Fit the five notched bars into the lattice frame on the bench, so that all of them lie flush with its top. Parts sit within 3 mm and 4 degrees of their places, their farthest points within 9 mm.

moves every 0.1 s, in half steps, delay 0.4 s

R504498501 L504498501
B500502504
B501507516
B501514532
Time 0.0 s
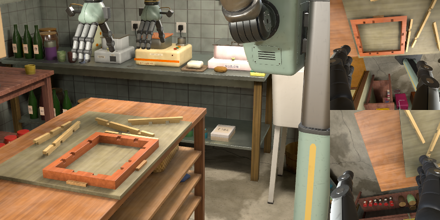C518 R489582726500600500450500413126t500425645i523574647m500574647r477574647e562499750 L450567606500600500550500587126t500576645i523426647m500426647r477426647e523487580

B501521546
B501526557
B501530565
B500532570
B500532570
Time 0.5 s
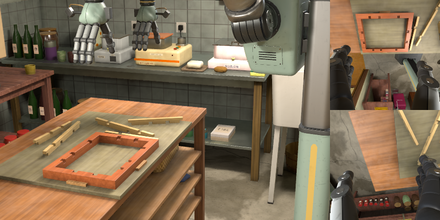C518 R482582712500600500458500409126t500425645i523574647m500574647r477574647e551499740 L453567589500600499542501591126t500576645i523426647m500426647r477426647e527487568

B501529566
B501526559
B501522548
B500516536
B500509521
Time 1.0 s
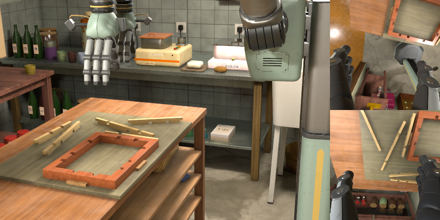C518 R465582661500600501482501402126t500425645i523574647m500574647r477574647e526499708 L469568535500600500518500598126t500576645i523426647m500426647r477426647e546487535

L503496506 B501504509
B503505513
B506510527
B510517543
B513522555
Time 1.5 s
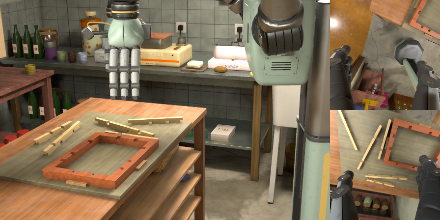C518 R463582638500600501493501400126t500425645i523574647m500574647r477574647e517499691 L481567513500600500506500600126t500576645i523426647m500426647r477426647e557487522

R503500486 B514527565
B514528569
B514529571
B514527567
B512524560
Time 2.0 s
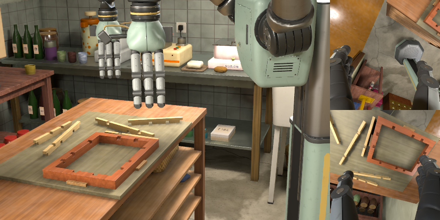C518 R458582611500600500508500400126t500425645i523574647m500574647r477574647e506499674 L494567490500600499492501600126t500576645i523426647m500426647r477426647e566487511

B510520552
B508514538
B505509523
hold
hold
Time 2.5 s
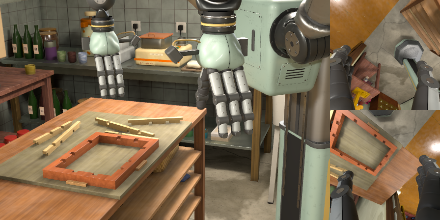C518 R462582558500600501534501406126t500425645i523574647m500574647r477574647e491499629 L529567450500600500466500594126t500576645i523426647m500426647r477426647e595487490

hold
hold
hold
hold
hold
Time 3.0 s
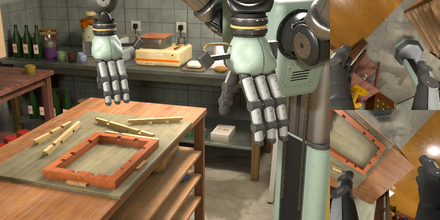C518 R464582552500600500537500407126t500425645i523574647m500574647r477574647e490499623 L534567447500600500462501593126t500576645i523426647m500426647r477426647e600487488

hold
hold
R501496504
R503486503e501490493 L501486501e491490497
R501470501e501474493 L503470500e491472497
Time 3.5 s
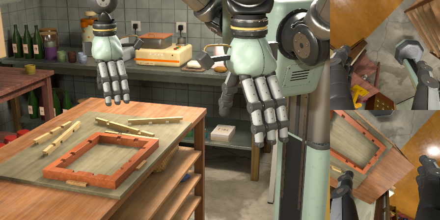C518 R464582550500600501537501407126t500425645i523574647m500574647r477574647e490499622 L534568446500600500462500593126t500576645i523426647m500426647r477426647e599487487

R501456501e501462493 L503454503e492458500
R503448506e504458493 L503446506e492454503
R503450506e504458493 L501448504e490456502
R501456504e501460493 L501454504e492458500
R503462503e498464493 L500460503e493462496
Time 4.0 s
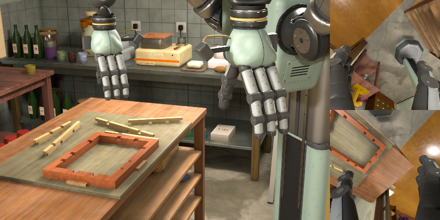C518 R464576551500600500537500407126t500425645i523574647m500574647r477574647e490494622 L534562446500600500462500593126t500576645i523426647m500426647r477426647e599481488

R501470501e496468493 L500470503e494466492
hold
hold
hold
hold
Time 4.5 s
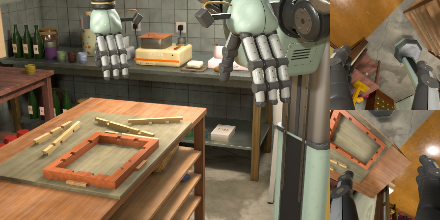C518 R464565551500600500537500407126t500425645i523574647m500574647r477574647e490482622 L534550446500600500462500593126t500576645i523426647m500426647r477426647e599470488

hold
hold
Ri500505498r500505498 L503496503
R501498504i500514493r500514493
Ri500523487r500523487
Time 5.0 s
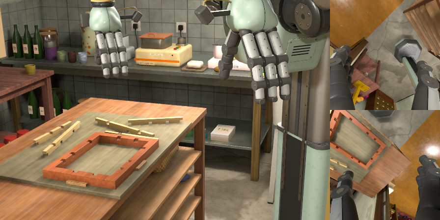C518 R464565551500600500537500407126t500425645i523574647m500574647r477574647e490482622 L534550446500600500462500593126t500576645i523426647m500426647r477426647e599469487

L501498504
Ri500513491r500513491
Ri500509493r500509493
hold
hold
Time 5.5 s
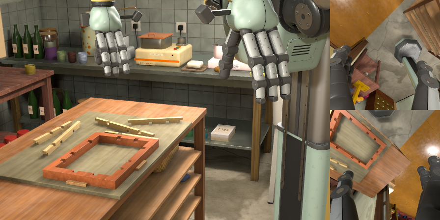C518 R464565551500600500537500407126t500425645i523594636m500574647r477594636e490482622 L534550446500600500462500593126t500576645i523426647m500426647r477426647e599469487

R495506517500498500500t500502500m500499500
R485514533t500505500m500495500
R475520546500496500500t500508500m500492500
R471522550499494499500t500510500m500490500
R471524553499494499500t500510500m500490500
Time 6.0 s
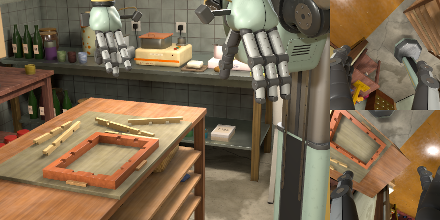C518 R463565552500600501538501408126t500425645i523603629m500573647r477603629e489482623 L534550446500600500462500593126t500576645i523426647m500426647r477426647e599469487

R471524553500492500500t500509500m500490500
R473524551499492501500t500507499m500489499
R473524551499492501500t500506499m500489499e485506536
R471524553500492500500t500506500m500489500e488506533
R471524553499492499500t500507500m500490500e486510531
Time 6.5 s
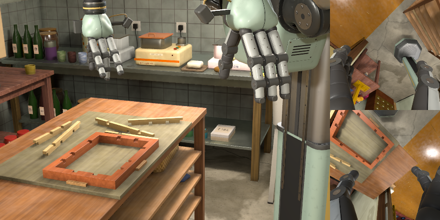C518 R455572564501600500543500410103t500438646i523603629m500559647r477603629e483484633 L534550446500600500462500593126t500576645i523426647m500426647r477426647e599469487

R471526553499490499500t500508500m500489500
R468524553500490500500t500509500m500489500
R471524550500490500500t500509499m500488500
R473524551497490500500t500509500m500488500e479528536
R471524553497490500500t500509500m500488500e479530539
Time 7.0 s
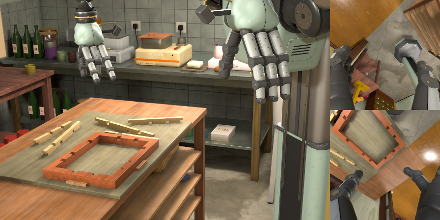C518 R447579578501600499550499414077t500447645i523603629m500542646r477603629e479486644 L534550446500600500462500593126t500576645i523426647m500426647r477426647e599469487

R471524553500490500500t500509500m500488500
R471524553500488500500t500510500m500495500
R473526551500488500500t500511500m500495500e485530530
R470526551500490500500t500512500
R468524553499490499500t500512500
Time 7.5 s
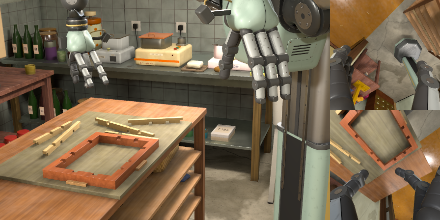C518 R439586591501600498558498419048t500459645i523603629m500525647r477603629e475492654 L534550446500600500462500593126t500576645i523426647m500426647r477426647e599469487

R468524553497488500500t500503499m500494499e489530528
R473524551499488501500t500513496i500498502m500479492r500498502e488534527
R471526553500488500500t500503500i500500499m500501500r500500499e492526520
R470524551500488500500t500503501
R471524550499490499500e492528517
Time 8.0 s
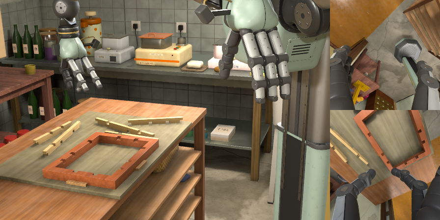C518 R430593604503600497567496426028t500474645i523603629m500519646r477603629e472498663 L534550446500600500462500593126t500576645i523426647m500426647r477426647e599469487

R473524551499490499500i500502498r500502498e490532516
R471524553500488500500i500502498r500502498
R471524550500488500500
R471524550500490500500e493526507
R473524549500490500500i500502498r500502498e492532509
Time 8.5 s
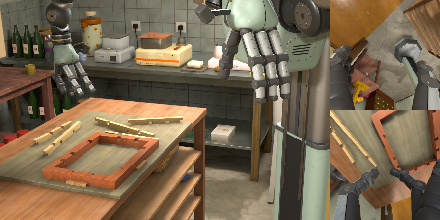C518 R422600618504600497574495433024t500478645i523599633m500519646r477599633e471505670 L534550446500600500462500593126t500576645i523426647m500426647r477426647e600469487

R471524550500490500500
R473524551500490500500
R473524551500490500500i500503498r500503498e493528499
R471524550500490500500e493532496
R470526551500490500500i500504497r500504497
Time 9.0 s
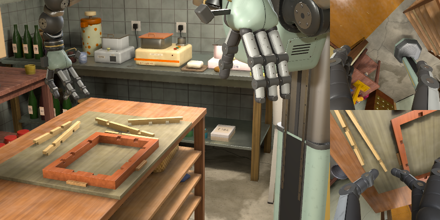C518 R413607631505600497581494442024t500478645i523597634m500520646r477597634e469512673 L534550446500600500462500593126t500576645i523426647m500426647r477426647e600469487

R471526550500492500500i500505496r500505496
R474530547500492500500e490538485
R477534541499492501500
R479542539500492500500
R484548534500492500500e490554470
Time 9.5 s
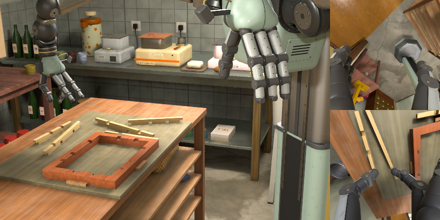C518 R405614645506600497586493449024t500478645i523600631m500520646r477600631e468519672 L534550446500600500462500593126t500576645i523426647m500426647r477426647e599469487

R489554523500494500500e494556469
R495556517500496500500e492554470
R497546509500496500500e497550469
R501532504e500538475
R504516501
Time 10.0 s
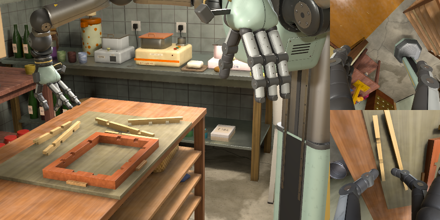C518 R399625653507600497589493455024t500478645i523603629m500520646r477603629e466528669 L534550446500600500462500593126t500576645i523426647m500426647r477426647e600469487

hold
R504498501
hold
hold
hold
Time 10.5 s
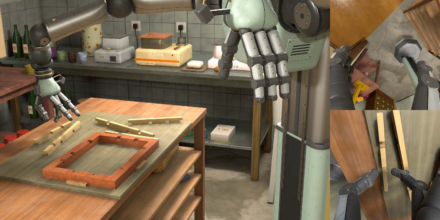C518 R398635655507600497590492457024t500478645i523603629m500520646r477603629e465538664 L534550446500600500462500593126t500576645i523426647m500426647r477426647e600469487

hold
R506498503
R507496501
R507496501
hold
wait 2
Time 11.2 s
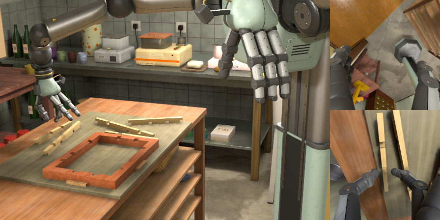C518 R398635655507600497590492457024t500478645i523603629m500520646r477603629e465538664 L534550446500600500462500593126t500576645i523426647m500426647r477426647e600469487

R504514504499500501500
R506532506
R506544506
R503542503
R503534503
R504524501
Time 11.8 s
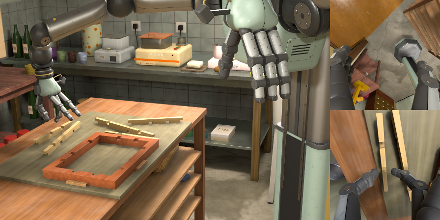C518 R399637655507600497590493457024t500478645i523603629m500520646r477603629e465540665 L534550446500600500462500593126t500576645i523426647m500426647r477426647e600469487

R504512501
hold
hold
hold
Rt500502500m500499500
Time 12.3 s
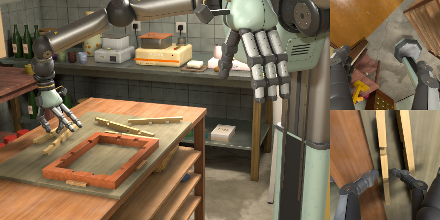C518 R399646656507600497590493457024t500478645i523603629m500520646r477603629e465546662 L534550446500600500462500593126t500576645i523426647m500426647r477426647e600469487

R506498503t500506500m500496500
hold
Rt500505500m500496500
Rt500506500m500496500
R504496501m500496500
R504484501m500496500
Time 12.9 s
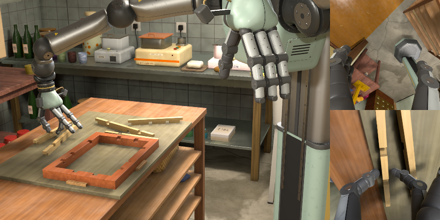C518 R399647656507600497590493457017t500482645i523603629m500517646r477603629e465546662 L534550446500600500462500593126t500576645i523426647m500426647r477426647e600469487

R506468500500502500500t500506497i500499501m500491496r500499501
R511448491500506500500t500517491i500496503m500474486r500496503
R521436478499512501500t500525486i500494505m500464478r500494505
R539450457500524500500t500522488i500494505m500468481r500494505
R553472437499534499500t500523488i500494505m500467480r500494505
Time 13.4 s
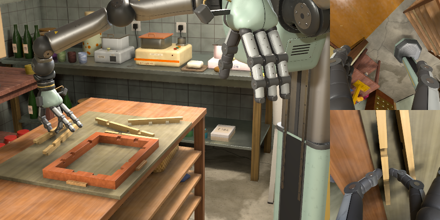C518 R399645656507600497590493457010t500486645i523603629m500514647r477603629e465545663 L534550446500600500462500593126t500576645i523426647m500426647r477426647e600469487

R553488431499538499500i500494505r500494505
R548494438499538499500i500493505m500466480r500493505
R547498443499538499500
R543496447500538500500
R542496448500540500500t500522488i500496502m500467480r500496502
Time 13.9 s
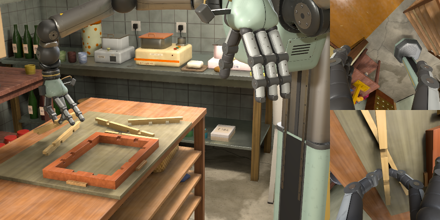C518 R408633643505600495577493437006t500488644i523594636m500512645r477594636e467535677 L535550446500600500462500593126t500576645i523426647m500426647r477426647e599469487

R543496450499540499500e501502499
R542498451499540499500i500496502r500496502
R539496451499538499500i500495503r500495503
R539498451499538499500
R539496451499538499500
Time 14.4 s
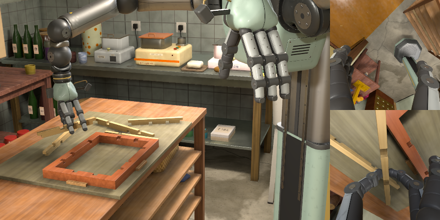C518 R419633630504600494552493415006t500488644i523587641m500512645r477587641e468537680 L534550446500600500462500593126t500576645i523426647m500426647r477426647e599469487

R540498453499538499500
R540496450500540500500e494500477
R540496450500540500500e494490475
R544496445500538500500e492496468
R547496443499538499500e492506468 Le493500499
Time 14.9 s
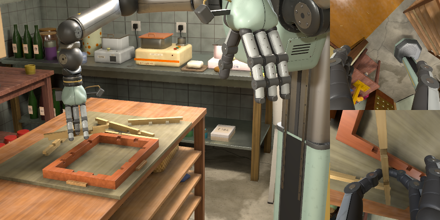C518 R430633615502600492515492402006t500488644i523582644m500512645r477582644e468539679 L534550446500600500462500593126t500576645i523426647m500426647r477426647e599469487

R550498440499538499500
R550506440500536500500
R546510441500530500500
R533520460500520500500
R517522480499510501500
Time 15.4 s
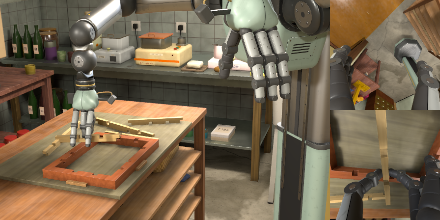C518 R442632599499600492479492403006t500488644i523581644m500512645r477581644e466539671 L534550446500600500462500593126t500576645i523426647m500426647r477426647e599469487

R508514494
R503504503
R501498504499500499500
hold
hold
